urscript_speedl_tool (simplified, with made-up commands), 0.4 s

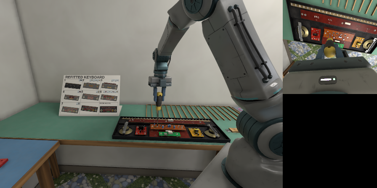R 96 248 691, -1 100 -1, 97 1 23, 31. Base. Camera 445, 0 30 95, 100 -1 0

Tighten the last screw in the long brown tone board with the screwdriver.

speedl(in_tool([0.002, -0.002, 0.000, 0.01, -0.03, 2.19]), a=5)
rq_move(203)
set_base([0.000, 0.000, 0.000])
